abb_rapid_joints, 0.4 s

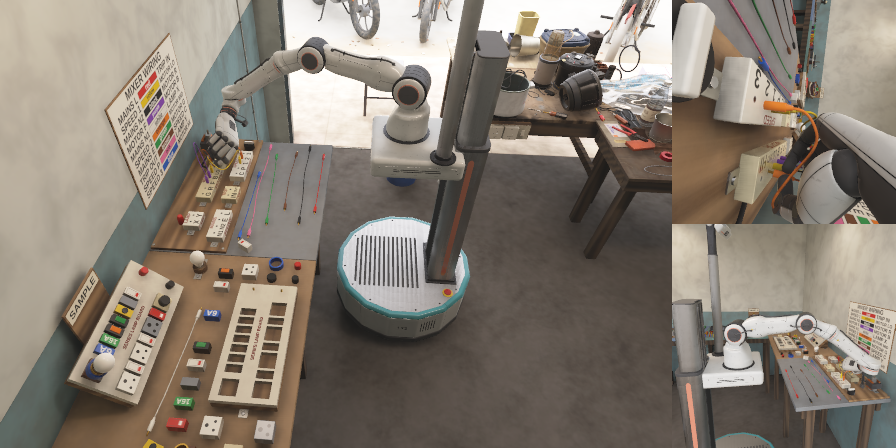R joints 14 74 53 -84 -97 18, 806 75 62, 61 56 -56, -64 77 6, 0, tips 24 60 154, 25 85 155, 9 64 89, -14 61 80, -31 59 72. Torso joints 584. Base. Camera 202 1439 1132, 6 -70 -71, -100 -8 0
MoveAbsJ [13.5,73.6,53.3,-83.9,-97.1,17.8], vmax, fine, tool0;
g_MoveTo 0.0;
Set_thumb [23.5,60.3,154.0];
Set_index [25.5,84.6,155.3];
Set_middle [9.1,64.1,89.4];
Set_ring [-14.2,60.8,79.6];
Set_little [-31.0,59.3,72.4];
Set_torso [583.8];
Set_base [0.0,0.0,0.0];

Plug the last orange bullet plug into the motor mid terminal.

MoveAbsJ [13.7,75.0,52.8,-83.9,-97.1,16.9], vmax, fine, tool0;
g_MoveTo 0.1;
Set_thumb [29.6,88.4,135.1];
Set_index [31.2,57.4,138.7];
Set_middle [9.1,64.2,89.4];
Set_ring [-14.2,61.8,79.6];
Set_little [-30.4,59.3,72.6];
Set_base [0.0,-0.1,0.0];
